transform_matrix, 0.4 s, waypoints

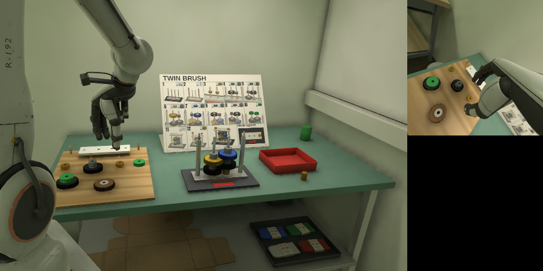R 420 364 121, 0 -1 -100, 12 99 -1, 74, tips 21 19 176, 33 114 178, 9 114 178, -14 57 94, -30 55 84. Base. Camera 8 -399 459, 69 63 -36, 69 -72 5
matrix: -0.992 0.124 0.002 0.420 0.124 0.992 -0.012 0.364 -0.004 -0.011 -1.000 0.121; gripper: 0.074; thumb: 0.021 0.019 0.176; index: 0.033 0.114 0.178; middle: 0.009 0.114 0.178; ring: -0.014 0.057 0.094; little: -0.030 0.055 0.084
base: 0.000 0.000 0.000

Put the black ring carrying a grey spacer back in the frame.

matrix: -0.992 0.126 0.010 0.381 0.126 0.992 0.005 0.406 -0.009 0.006 -1.000 0.070; index: 0.033 0.115 0.178; ring: -0.014 0.057 0.093; little: -0.030 0.055 0.085
